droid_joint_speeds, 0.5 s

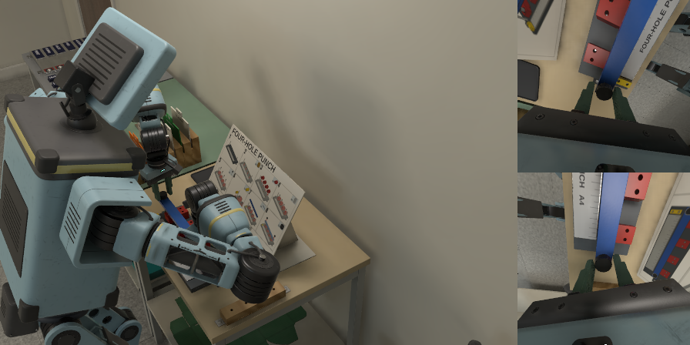R joints 84 45 -85 137 67 -95 160, 302 -161 105, 0 -1 -100, 94 35 -1, 34. L joints 137 26 -141 137 78 -47 -157, 306 160 107, 0 0 -100, -99 -14 0, 34. Torso joints 456. Base. Camera -163 -1276 1280, 40 69 -60, 85 -52 -4

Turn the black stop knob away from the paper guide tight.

[0.18, 0.01, -0.18, 0.00, 0.05, 0.12, -1.75, 0.70, -0.50, 0.40, 0.56, -0.01, -0.08, -0.61, 1.62, 0.69, 0.000, 0.000, 0.000, 0.000]
